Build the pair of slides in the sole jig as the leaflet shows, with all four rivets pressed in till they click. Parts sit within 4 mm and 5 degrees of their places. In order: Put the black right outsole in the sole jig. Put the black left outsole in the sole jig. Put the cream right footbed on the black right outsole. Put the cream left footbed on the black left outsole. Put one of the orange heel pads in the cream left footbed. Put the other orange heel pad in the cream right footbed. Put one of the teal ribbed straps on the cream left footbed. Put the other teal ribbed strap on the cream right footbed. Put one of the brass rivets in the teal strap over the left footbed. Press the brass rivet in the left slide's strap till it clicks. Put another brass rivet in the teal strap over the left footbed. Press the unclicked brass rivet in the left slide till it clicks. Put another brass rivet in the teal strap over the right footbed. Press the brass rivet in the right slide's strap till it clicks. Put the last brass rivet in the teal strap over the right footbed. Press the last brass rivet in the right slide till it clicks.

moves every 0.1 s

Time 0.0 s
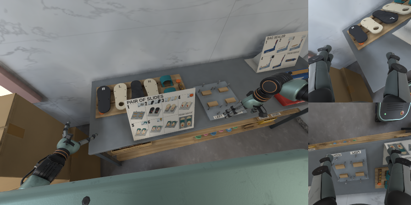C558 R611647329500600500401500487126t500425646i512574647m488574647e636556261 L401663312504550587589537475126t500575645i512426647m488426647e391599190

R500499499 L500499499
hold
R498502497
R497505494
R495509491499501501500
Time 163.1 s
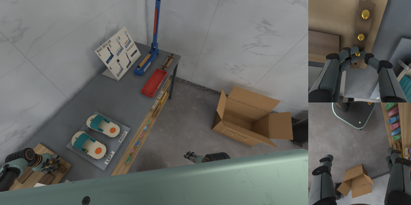C558 R554680270499600506437495577126t500425646i512574647m488574647e565605189 L352708275500600500533500594002t500510646i512490646m488491646e386607217

L502484499
L505479500
L512479501
L526478505
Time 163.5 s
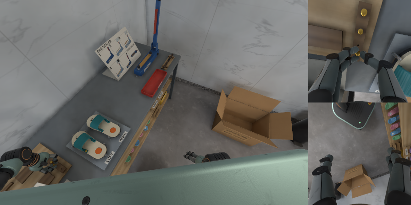C557 R554679270499600506437495577126t500425646i512574647m488574647e565605189 L356700275500600500533500594001t500509645i512489646m488491646e382602213

L538476510
L545477515
L547480518
L546485521
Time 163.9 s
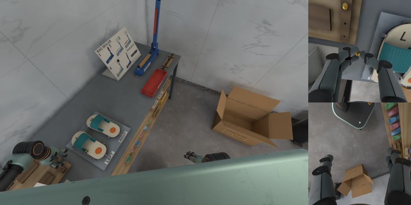C557 R554679270499600506437495577126t500425646i512574647m488574647e565605189 L372692280500600500533500594001t500509645i512489646m488491646e383601209

L547488524
L546491526
L545493528
L544495531
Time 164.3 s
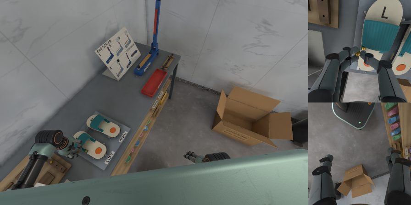C557 R554679270499600506437495577126t500425646i512574647m488574647e565605189 L391688291500600500533500594001t500509645i512489646m488491646e396614214

L542498533500499500500
L536503534
L526507531
L515508523
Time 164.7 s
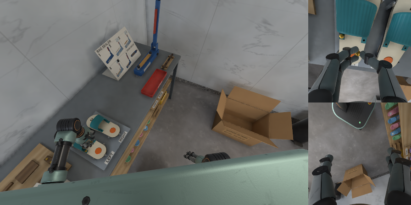C558 R554680270499600506437495577126t500425646i512574647m488574647e565605189 L405689305500600500532500595001t500509645i512489646m488491646e414625226

L506508512t500492497i500508497m500505498
L501509504
L500508500
hold
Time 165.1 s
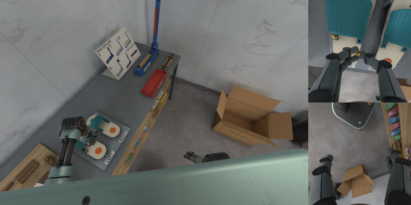C557 R554680270499600506437495577126t500425646i512574647m488574647e565605189 L407693308500600500532500595001t500509646i512489646m488491646e418626230

L500501499
L500500500
hold
hold
L500499499
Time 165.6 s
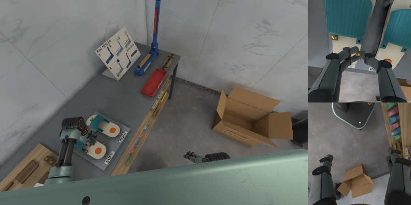C558 R554680269499600506437495577126t500425646i512574647m488574647e565605189 L407694308500600500532500595001t500509646i512489646m488491646e418626230

hold
hold
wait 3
L494502503
L488505505
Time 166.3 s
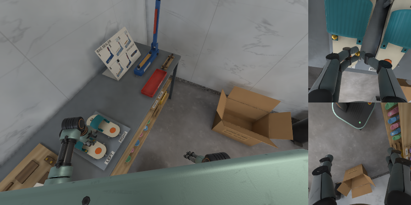C557 R554680270499600506437495577126t500425646i512574647m488574647e565605189 L406694308500600500532500595001t500509646i512489646m488491646e417626231

L489505506
L493505503
L497505501
L499505500
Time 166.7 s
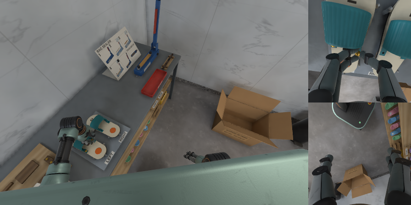C558 R554680269499600506437495577126t500425646i512574647m488574647e565605189 L402697310500600500532500595001t500509646i512489646m488491646e416625233

L501505500
L501505499
L501503499
hold
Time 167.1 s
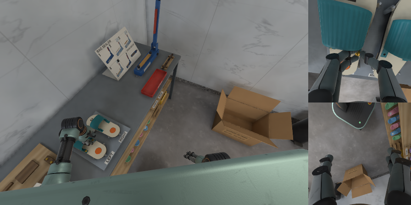C557 R554680270499600506437495577126t500425646i512574647m488574647e565605189 L402699310500600500532500595001t500509646i512489646m488491646e416626233

L500500500
hold
hold
hold
L501502499
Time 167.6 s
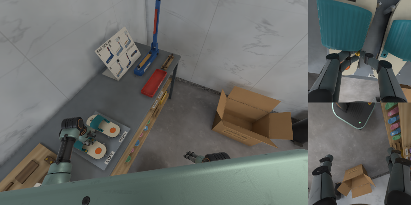C558 R554680270499600506437495577126t500425646i512574647m488574647e565605189 L402699310500600500532500595001t500509646i512489646m488491646e416626234

L501504499
L501506499
L501505500
hold
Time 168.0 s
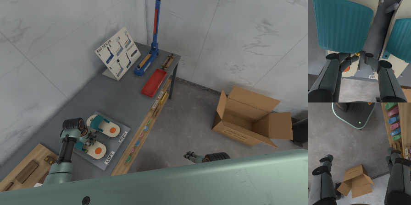C558 R554680270499600506437495577126t500425646i512574647m488574647e565605189 L402701310500600500532500595001t500509646i512490646m488491646e417626234

L500501500
hold
hold
hold
Lt500496498i500504499m500502499
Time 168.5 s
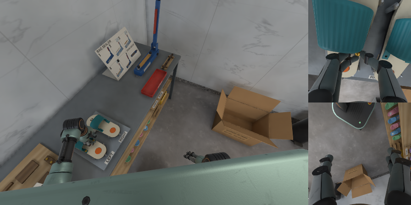C557 R554680270499600506437495577126t500425646i512574647m488574647e565605189 L402701310500600500532500595001t500509646i512490646m488491646e417626234

Lt500499500i500501500m500501500
Lt500501500i500498500m500498500
Lt500502500i500497500m500497500
Lt500503499i500495500m500495500
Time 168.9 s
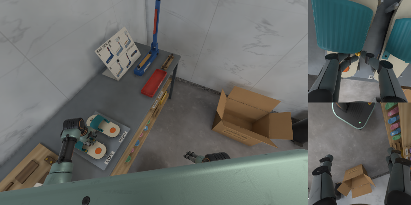C557 R554680270499600506437495577126t500425646i512574647m488574647e565605189 L402701310500600500532500595005t500511646i512489646m488490646e417626234

L500500499t500508499i500492500m500492500
Li500491501m500491501
Lt500505500i500491501m500491501
Lt500501500i500498500m500493501
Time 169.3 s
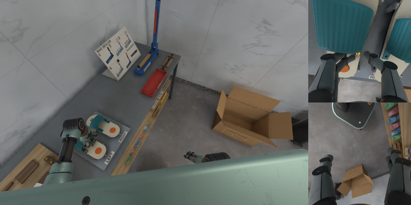C558 R554680270499600506437495577126t500425646i512574647m488574647e565605189 L402702310500600500532500595020t500518645i512480646m488483646e417626234

Li500502500m500498501
L500496499i500504500m500502500
L500490499m500503500
L499488495m500503500
